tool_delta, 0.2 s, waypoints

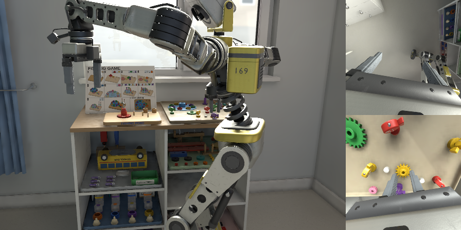R 239 392 1667, 0 100 0, 94 0 33, 33. L -249 136 865, 0 100 0, 37 0 93, 110. Base. Camera 1197, 0 24 97, 100 -1 0

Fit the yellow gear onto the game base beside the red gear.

R499501503500500499500 L499499500 B499500500
